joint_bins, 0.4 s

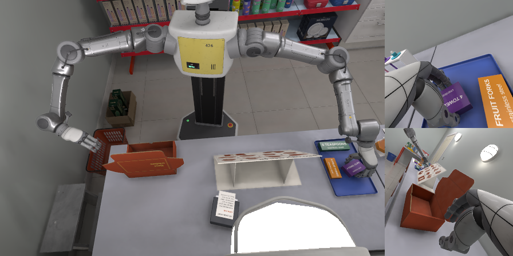R joints 75 82 -124 69 15 73 49, 581 -477 975, 11 41 -91, 23 88 42, 39, tips 14 23 134, 25 78 135, 7 79 135, -11 79 131. L joints -11 80 -13 79 69 -29 36, 457 801 826, 8 -11 -99, -82 -57 0, 54, tips 12 -13 134, 25 -83 135, 7 -84 135, -12 -84 131. Torso joints 743. Base. Camera 952 156 1886, -50 -15 -85, -17 98 -7

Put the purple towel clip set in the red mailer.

128 128 128 128 128 128 128 96 128 128 128 128 128 128 128 128 128 128 128 128 118 142 137 139 138 125 131 97 127 127 128 128 128 128 128 128 128 128 128 128 128 128 128 128
